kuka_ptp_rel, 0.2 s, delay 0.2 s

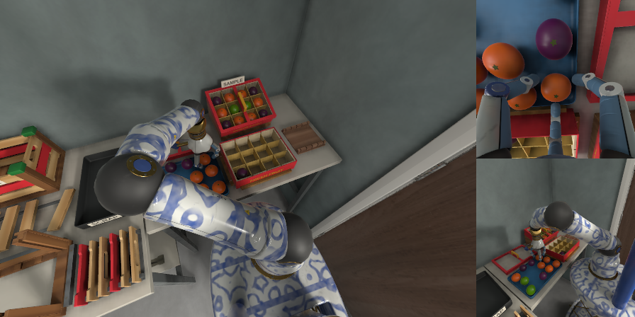R joints -72 54 -73 112 59 64 3, 459 149 36, 0 0 -100, 87 -50 0, 60, tips 0 -38 146, 33 19 146, -33 19 146. Torso joints 479. Base. Head -16 56. Camera 8 132 672, 54 -15 -83, -27 -96 0

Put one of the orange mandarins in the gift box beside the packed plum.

GRIP(30.6)
SET_thumb({thumb_x 0.0, thumb_y 4.8, thumb_z 0.0})
SET_index({index_x -3.8, index_y -1.8, index_z 0.1})
SET_middle({middle_x 3.3, middle_y -1.8, middle_z 0.1})
